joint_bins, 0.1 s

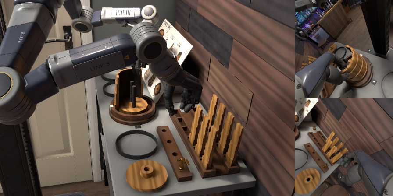R joints 102 57 -85 110 71 -69 -18, 397 -371 274, 0 0 -100, 94 34 0, 26, tips 15 26 124, 24 67 125, 6 67 125, -10 40 66, -21 39 59. L joints 46 38 -71 82 74 -97 -89, 390 122 159, -3 -2 -100, 45 89 -3, 6, tips 15 -34 124, 24 -55 126, 7 -56 125, -10 -43 56, -22 -42 51. Torso joints 790. Base. Camera 149 -1027 703, 21 84 -50, 97 -23 3

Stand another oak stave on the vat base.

128 128 128 128 128 128 128 68 128 128 128 128 128 128 128 128 128 128 128 128 128 128 128 128 128 128 128 128 128 128 27 128 129 128 128 127 128 128 127 128 128 128 128 128 128 128 128 128 128 128
